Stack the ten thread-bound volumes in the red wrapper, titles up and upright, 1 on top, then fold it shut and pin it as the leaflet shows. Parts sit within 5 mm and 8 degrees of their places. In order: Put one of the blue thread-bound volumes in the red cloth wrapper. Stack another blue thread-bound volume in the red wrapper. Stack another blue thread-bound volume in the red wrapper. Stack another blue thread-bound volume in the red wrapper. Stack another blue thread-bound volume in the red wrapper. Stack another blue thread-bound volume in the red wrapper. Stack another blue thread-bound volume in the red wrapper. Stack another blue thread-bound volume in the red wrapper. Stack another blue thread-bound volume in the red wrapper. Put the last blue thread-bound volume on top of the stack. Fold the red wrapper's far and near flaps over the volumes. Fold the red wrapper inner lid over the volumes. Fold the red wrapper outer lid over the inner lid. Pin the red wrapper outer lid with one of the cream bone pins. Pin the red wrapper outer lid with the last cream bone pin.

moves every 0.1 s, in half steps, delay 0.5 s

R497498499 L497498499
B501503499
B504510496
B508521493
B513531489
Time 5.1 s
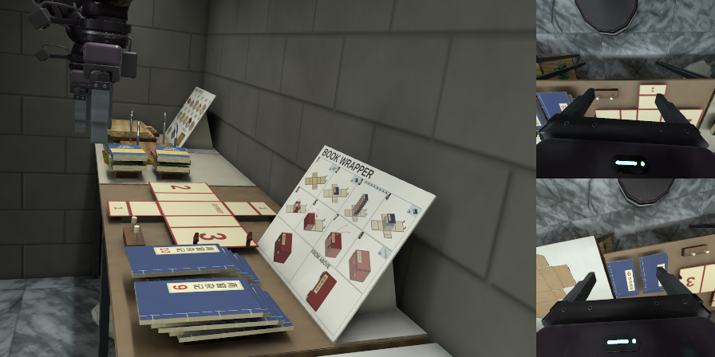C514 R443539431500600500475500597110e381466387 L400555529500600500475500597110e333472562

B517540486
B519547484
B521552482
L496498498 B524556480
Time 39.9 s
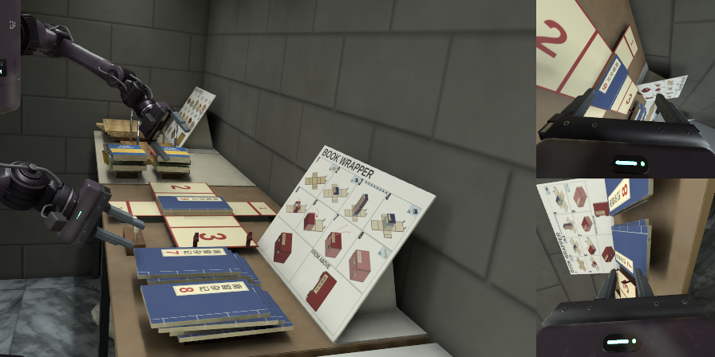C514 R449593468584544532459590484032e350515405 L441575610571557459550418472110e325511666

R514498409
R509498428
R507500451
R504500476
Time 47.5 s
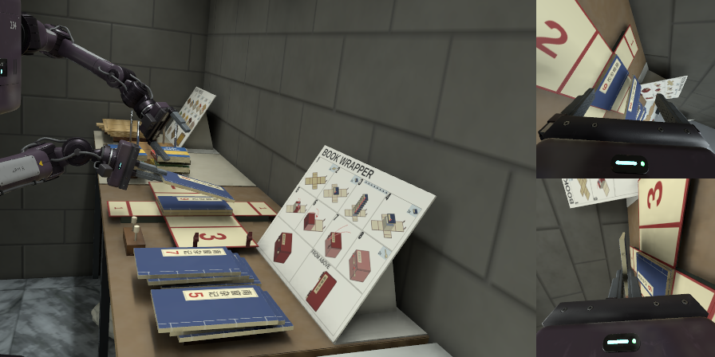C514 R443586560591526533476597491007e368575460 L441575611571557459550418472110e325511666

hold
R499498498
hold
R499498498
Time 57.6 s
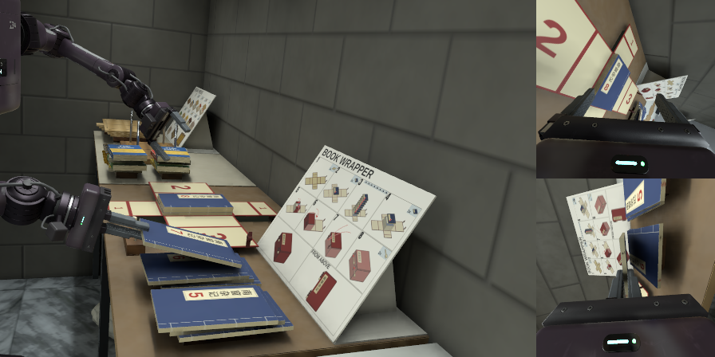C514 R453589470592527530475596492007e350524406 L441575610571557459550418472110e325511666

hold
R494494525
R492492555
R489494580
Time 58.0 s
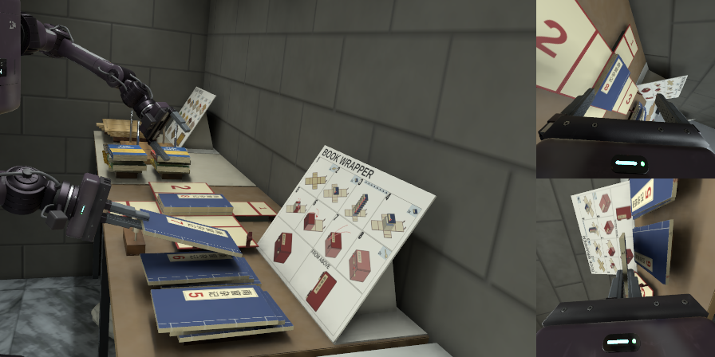C514 R453586471592526530475597492007e350521405 L441575610571557459550418472110e325511666

R485496597501498497500e518572524
R483498605
R485498608502498499500
R482498608
R482498608500498500500
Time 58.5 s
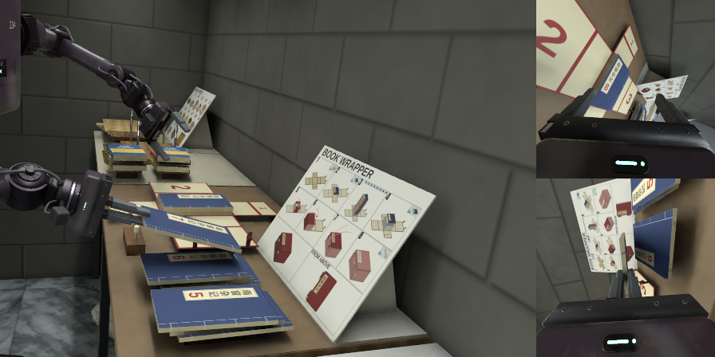C514 R452585477592526530475597492007e350525406 L441575610571557459550418472110e325511666

R484498607
R484500607
R483500605502498499500
R483498605e522562595
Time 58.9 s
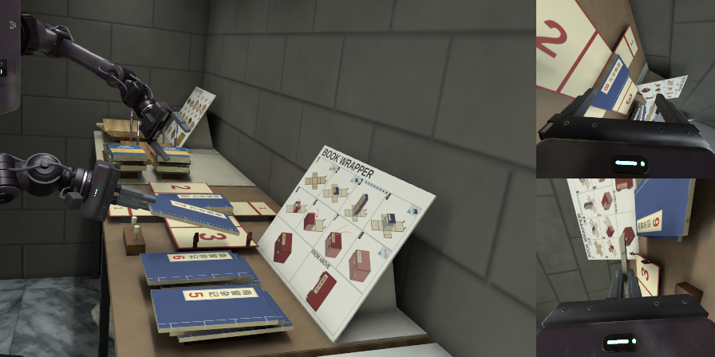C514 R450585500592526531476597492007e354543414 L441575611571557459550418472110e325511666

R483498605e520552601
R483498605e513544605
R483498605499498498500e512536606
R482500603e509526605
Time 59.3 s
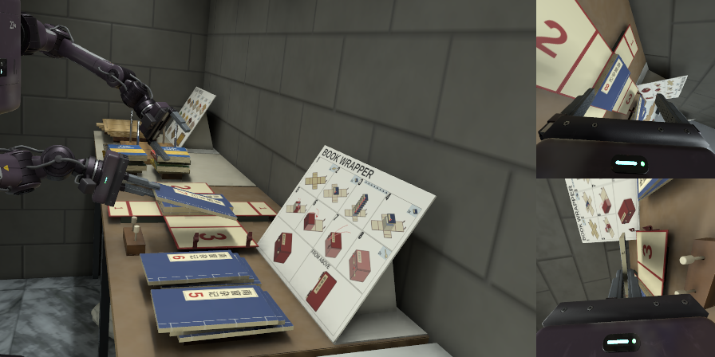C514 R447585524591526531475597491007e357563431 L441575611571557459550418472110e325511666

R483510598502498499500
R487518588
R489524566
R492522540
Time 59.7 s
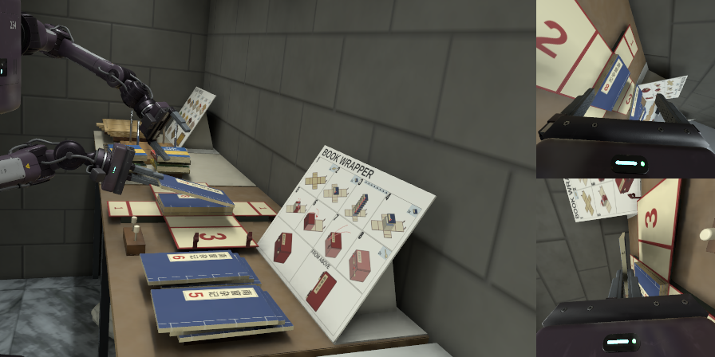C514 R444585548591526532476597492007e361575453 L441575611571557459550418472110e325511666

R493514519
hold
hold
R499498498500500500500
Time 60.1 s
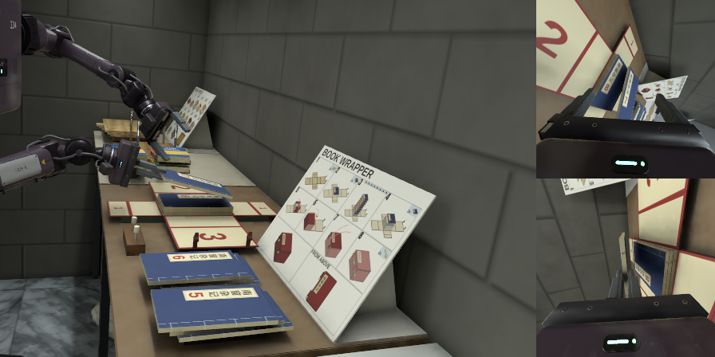C514 R441588571591525533476597491007e362580475 L441575611571557459550418472110e325511666

hold
hold
hold
hold
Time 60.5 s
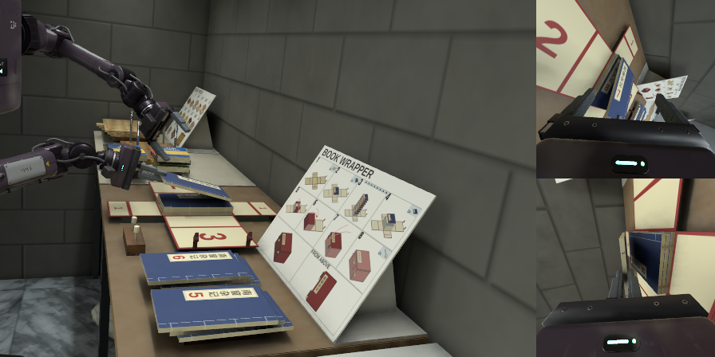C514 R440591577591525533476597491007e361580480 L441575611571557459550418472110e325511666

hold
hold
R498498497
R499498494
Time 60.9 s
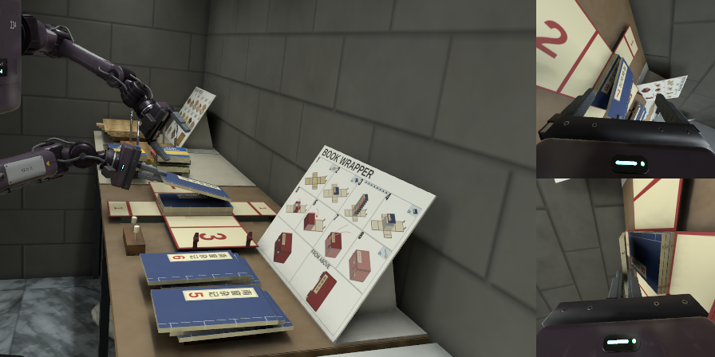C514 R440591577591526533476597491007e361580481 L441575611571557459550418472110e325511666

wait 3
R498510501499500498500
R498522504497500499525
R497514502
R497502499
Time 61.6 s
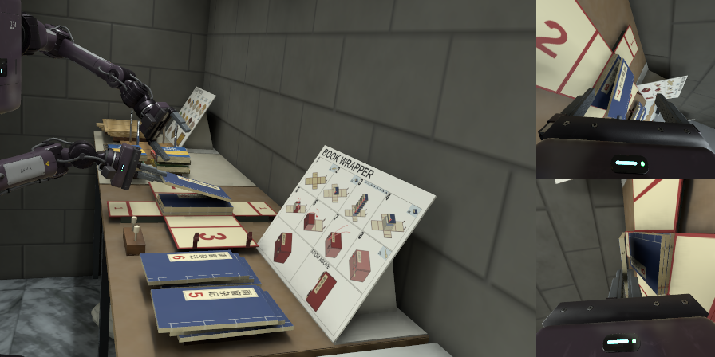C514 R440591576591526533476597491007e361580480 L441575611571557459550418472110e325511666

hold
hold
hold
R499502498499500503500
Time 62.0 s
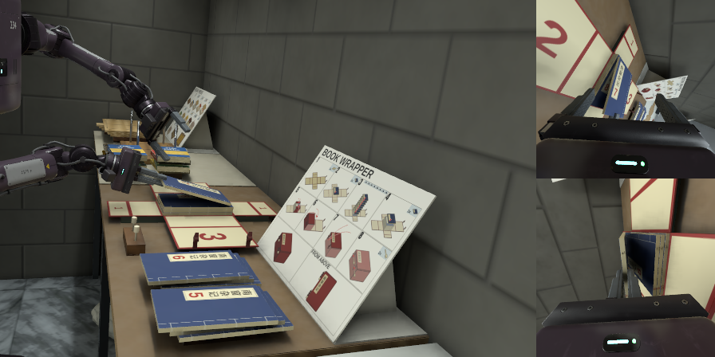C514 R440594577591526533476596490007e361580481 L441575611571557459550418472110e325511666

R499514498497502514500
R498526497494502525500
R496528498490500530500
R493524497490500530500
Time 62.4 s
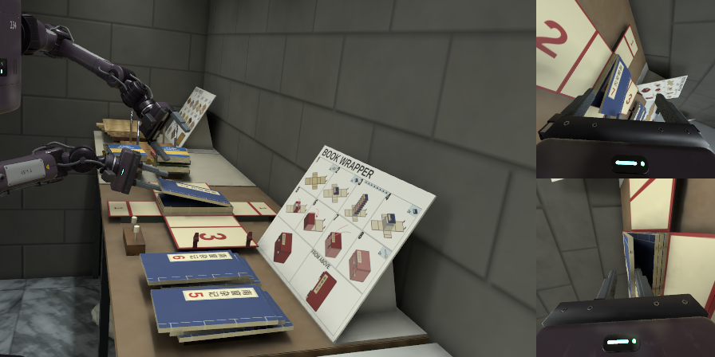C514 R440594577591526533476597490032e361580481 L441575611571557459550418472110e325511666

R486518492493500519500
R479512489
R480506491
R489500493
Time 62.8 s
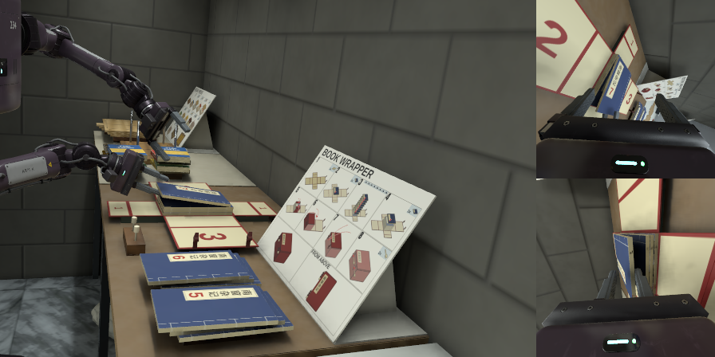C514 R440599577587539531463592487032e360580482 L441575611571557459550418472110e325511666

R505498497
R519498500
R519498500
R512498500
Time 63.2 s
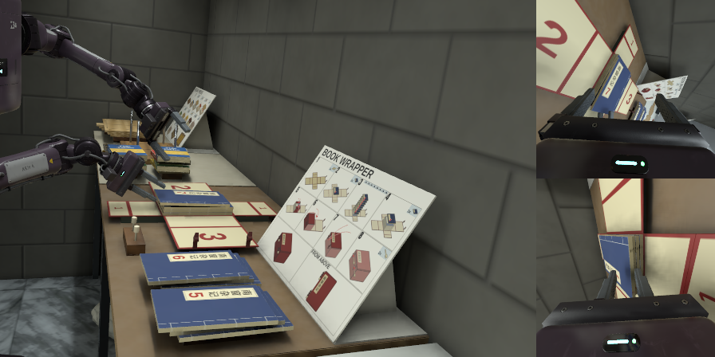C514 R437603576582550529453587483032e359581483 L441575611571557459550418472110e325511666

R506498501
hold
hold
hold
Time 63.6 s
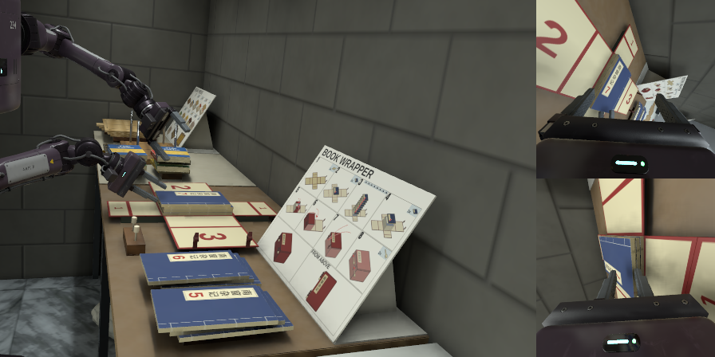C514 R439603575582550529453587483032e359581483 L441575611571557459550418472110e325511666

R488482481
R476466461e501502464
R472462440502498499500
R477464422
R490476408
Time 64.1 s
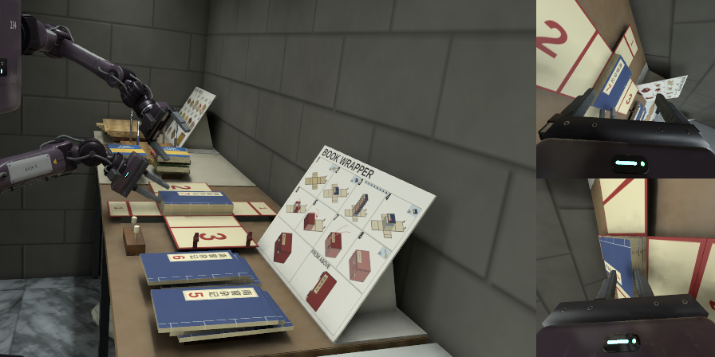C514 R440603576582550529453587483032e360580483 L441575611571557459550418472110e325511666

R503488399501500497500
R510496395
R512498391501500497500
R512498391502500496500
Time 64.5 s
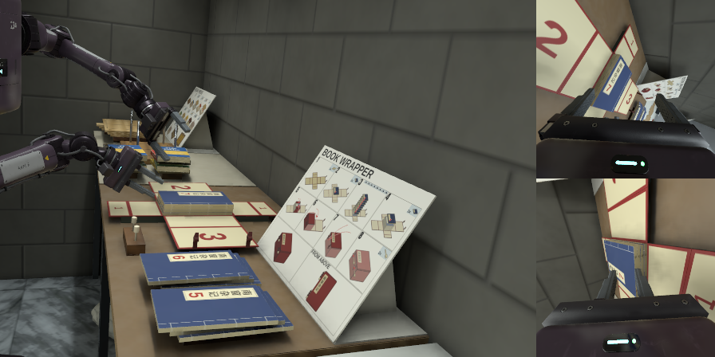C514 R436597568582550530454587483032e359581475 L441575611571557459550418472110e325511666

R512498394502500496500
R512498394501498497500
R513498393501498497500e491410399
R513500393e493400410
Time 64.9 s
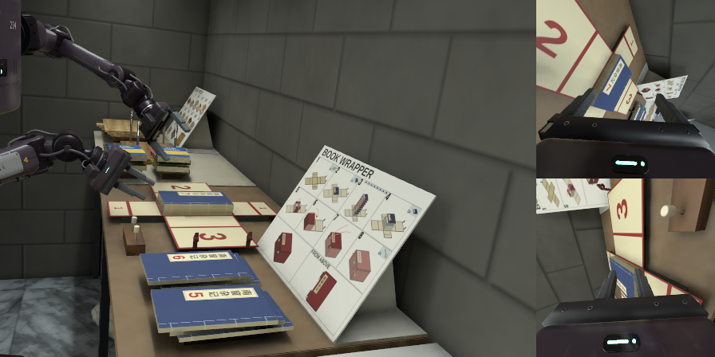C514 R436594547582549530454587483032e355577454 L441575611571557459550418472110e325511666

R513500393502500496500e493396424
R512498394e493394436
R511498392501498497500
R512498394
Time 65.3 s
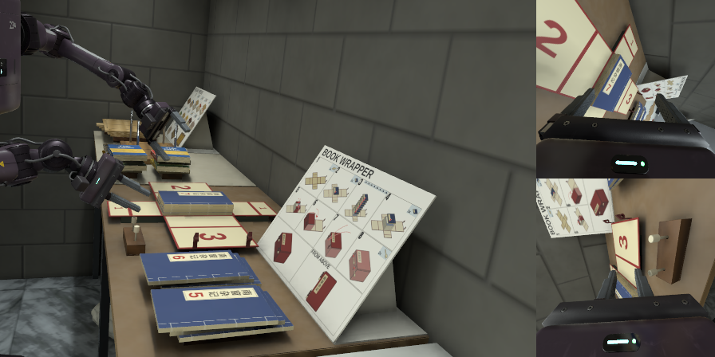C514 R439594523583546531457589484032e350563429 L441575611571557459550418472110e325511666

R513500393501500497500
R513504396
R512504403501500497500
R509504424
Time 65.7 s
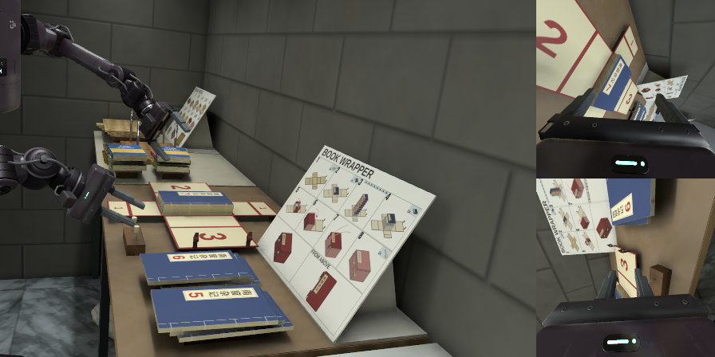C514 R442594499584544532459590484032e348540411 L441575611571557459550418472110e325511666

R505504447
R501502471
hold
R497500499
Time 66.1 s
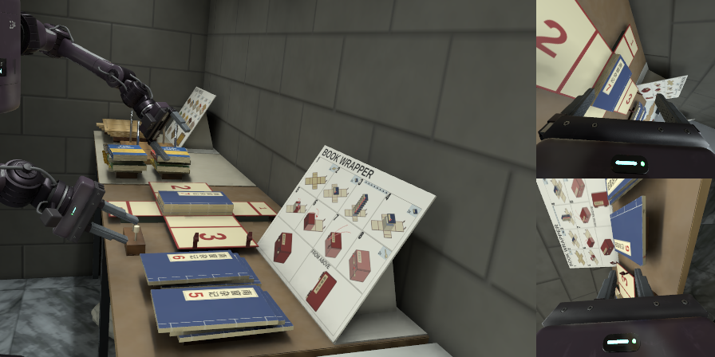C514 R444594475584543533460590484032e348518405 L441575610571557459550418472110e325511666

hold
hold
hold
hold
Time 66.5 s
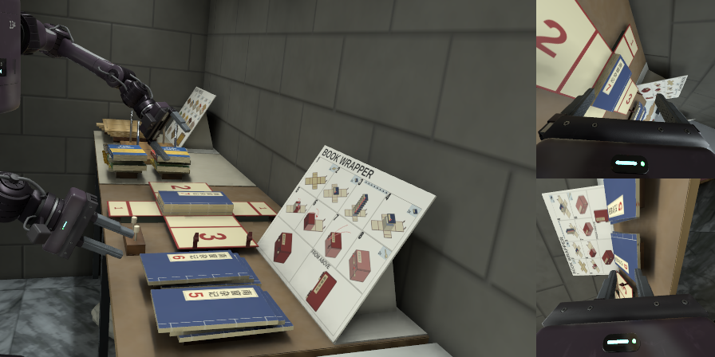C514 R446595463584542533461591485032e349511404 L441575610571557459550418472110e325511666

hold
R499498503
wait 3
R508528505
R518556510
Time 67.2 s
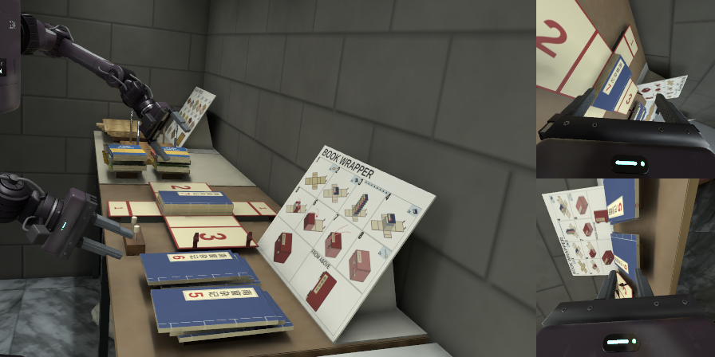C514 R446595463585542533461591485032e349511404 L441575610571557459550418472110e325511666

R524552511
R525534510
R532516513
R533504515
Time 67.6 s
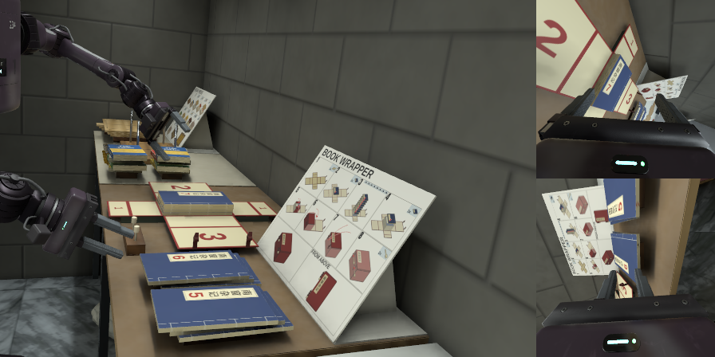C514 R446596463585542533461591484032e349511404 L441575610571557459550418472110e325511666

R525500510
R516498507
R506494501
R500488500
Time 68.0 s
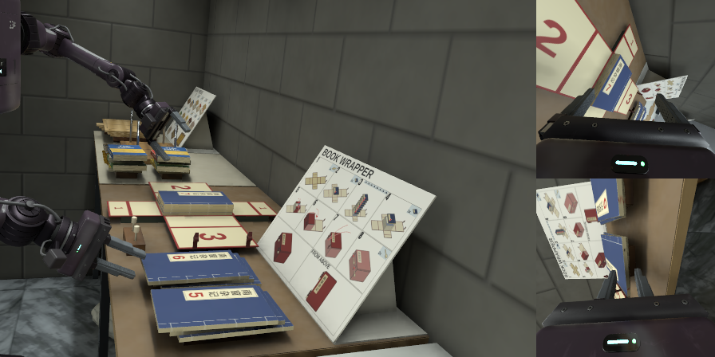C514 R452606466585542533461591485032e348527406 L441575610571557459550418472110e325511666

R497478499503500493500
R497466499505500485490
R497456499508500479500
R497454499510500478500
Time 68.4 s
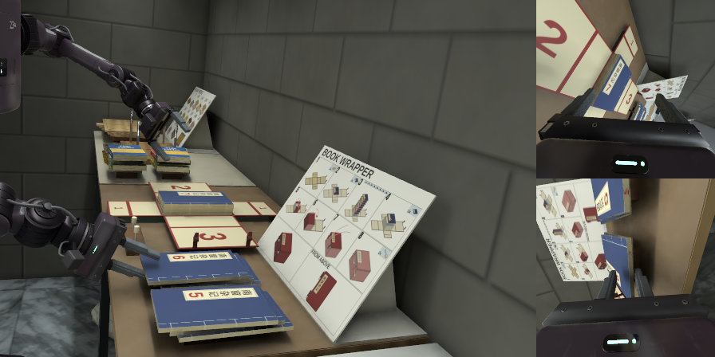C514 R458606468585542533461591485032e349532408 L441575610571557459550418472110e325511666

R497470499505500485500
hold
hold
R500500500502500499478
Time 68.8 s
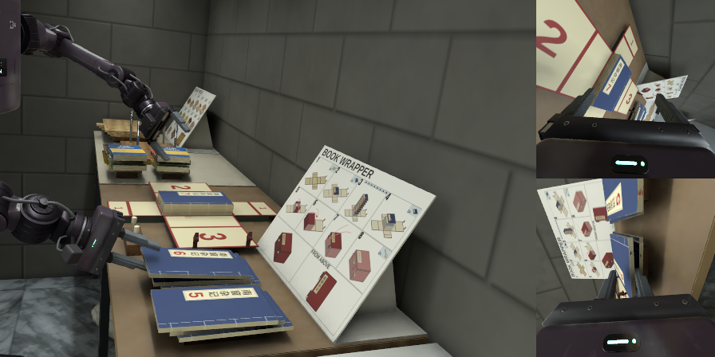C514 R458601468587535534468594487032e349531408 L441575610571557459550418472110e325511666

hold
hold
hold
R497494502
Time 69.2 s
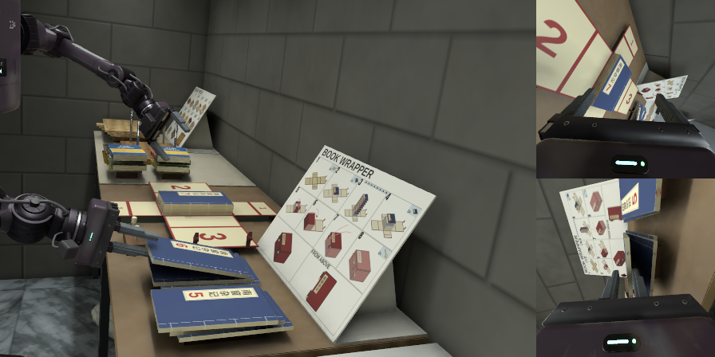C514 R458596468590526535476597490022e348530407 L441575610571557459550418472110e325511666

R496480505
R495464508
R495460508500500500500
R497464507
R498476504
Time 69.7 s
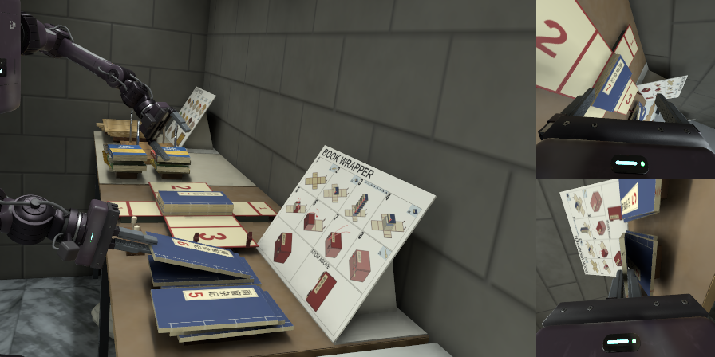C514 R458596468590525535476597491007e348531408 L441575610571557459550418472110e325511666

hold
R497496499501500497500
hold
hold
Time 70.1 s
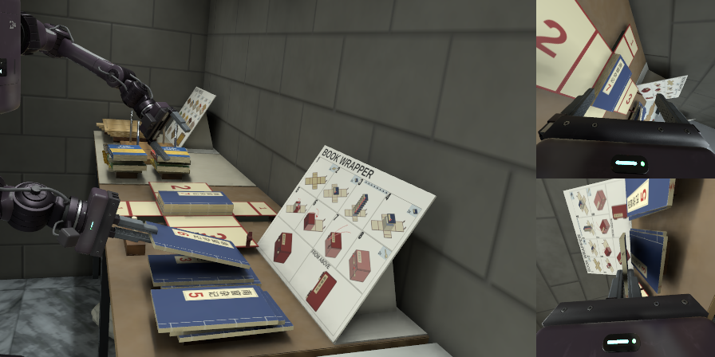C514 R457590469590526535475596490007e348526406 L441575610571557459550418472110e325511666

hold
R494492525
R489486554
R485486578
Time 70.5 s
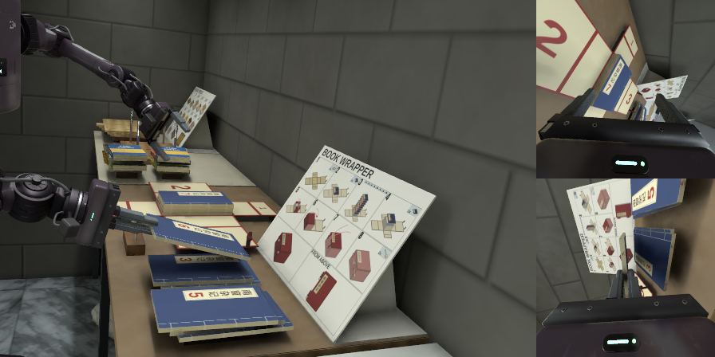C514 R457587469590526535476597490007e348524406 L441575610571557459550418472110e325511666

R482492596
R480496607
R480498607502500499500e510590546
R480498607
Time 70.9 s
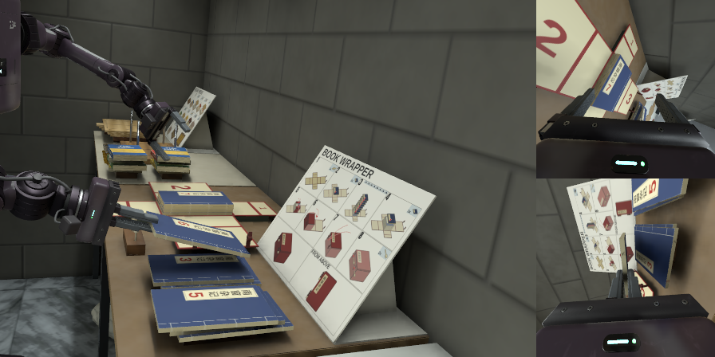C514 R456586473590526535476597490007e348525406 L441575610571557459550418472110e325511666

R480496607
R478498608
R480498607
R478498605500502500500
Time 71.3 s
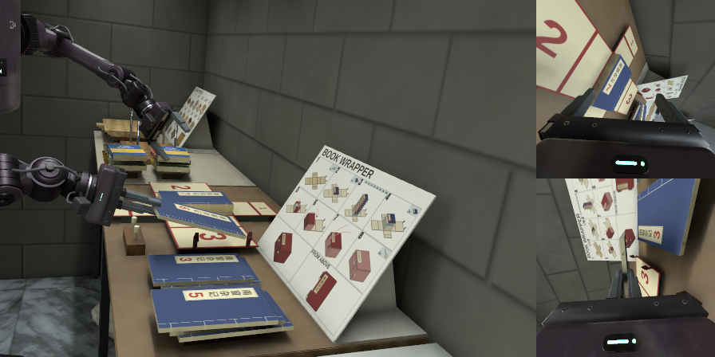C514 R453585495590526535476597491007e349540411 L441575611571557459550418472110e325511666

R478498605
R480498607
R480498607e515546604
R478498605501500497500e516536605
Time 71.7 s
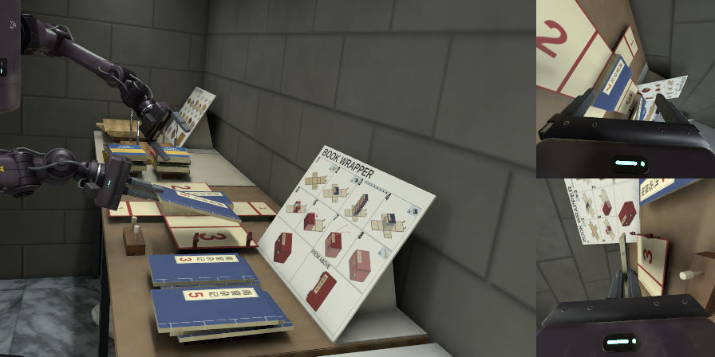C514 R449585520590526535476597491007e351560425 L441575611571557459550418472110e325511666

R479498603e510526607
R480504600502500499500e505516603
R482510592e503508595
R485514571e502502572
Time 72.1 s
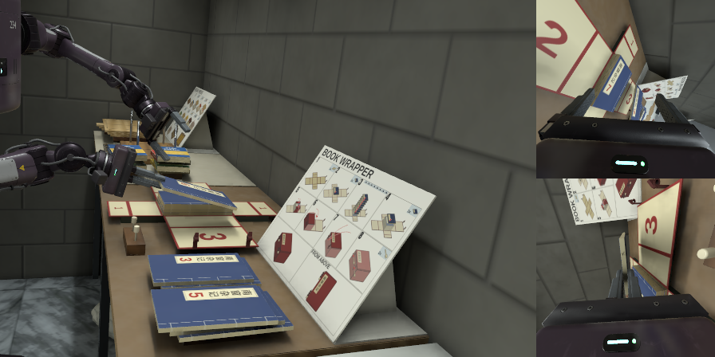C514 R445585544590526533475596491007e353575448 L441575611571557459550418472110e325511666

R487516548
R494510520
R498502504
hold
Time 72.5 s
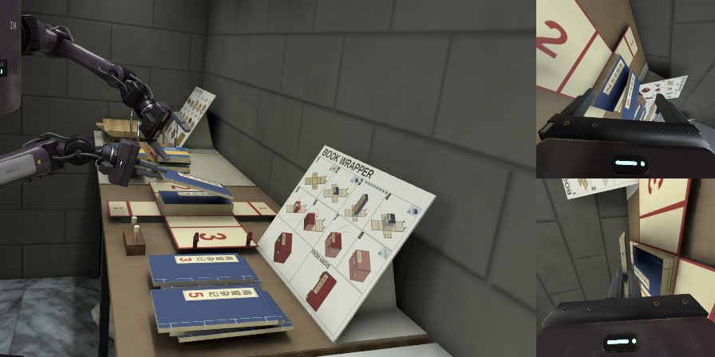C514 R441586567591526533476597491007e355581471 L441575611571557459550418472110e325511666

hold
hold
hold
hold
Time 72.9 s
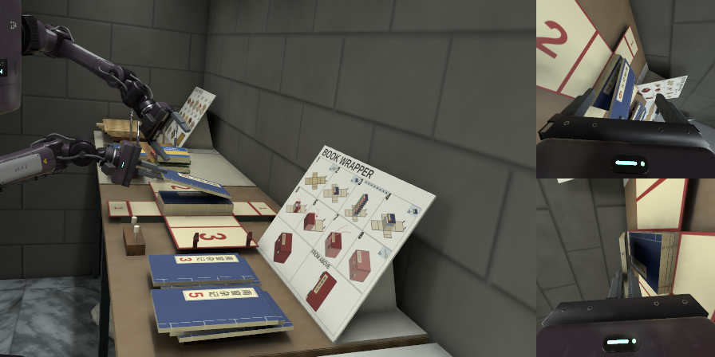C514 R440589577591526533476597491007e355582482 L441575611571557459550418472110e325511666

hold
R498498497
hold
hold
R497510499499502498500
R498522501497502499525
R498516501
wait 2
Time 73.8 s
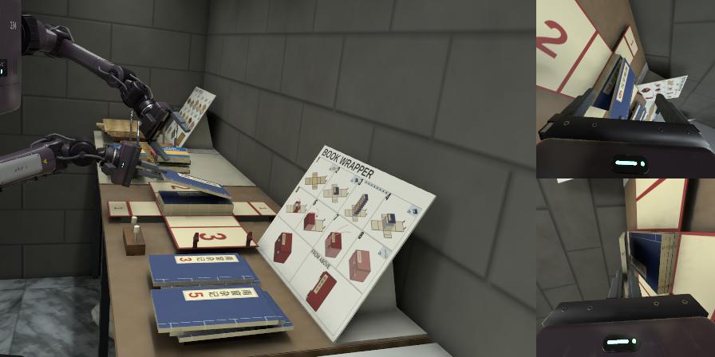C514 R440589577591526533476597491007e355582482 L441575611571557459550418472110e325511666

hold
hold
R498500497501500502500
R498514497497500514500
